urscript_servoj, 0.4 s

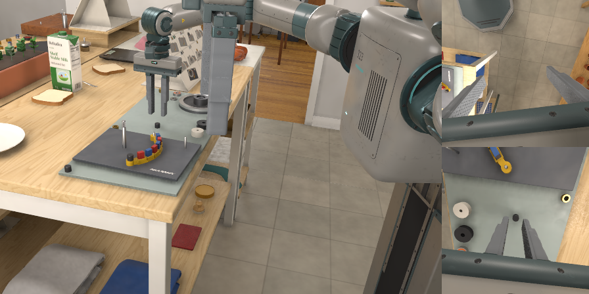R joints 95 66 -100 106 -89 84 -29, 554 -423 65, 0 0 -100, 93 -36 -1, 28. L joints 132 48 -100 116 124 -98 67, 459 241 353, 0 0 -100, 0 100 0, 128. Torso joints 711. Base. Camera 514 784 565, -12 -88 -45, -99 9 7
servoj([1.6557, 1.1465, -1.7379, 1.8580, -1.5586, 1.4734, -0.4977]) # right
rq_move(198) # right
servoj([2.3116, 0.8426, -1.7507, 2.0213, 2.1726, -1.7020, 1.1759]) # left
rq_move(0) # left
set_torso([0.711])
set_base([0.000, 0.000, 0.0000])

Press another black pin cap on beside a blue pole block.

servoj([1.6462, 1.1496, -1.7407, 1.8605, -1.5694, 1.4650, -0.5018]) # right
set_base([0.000, 0.000, 0.0001])
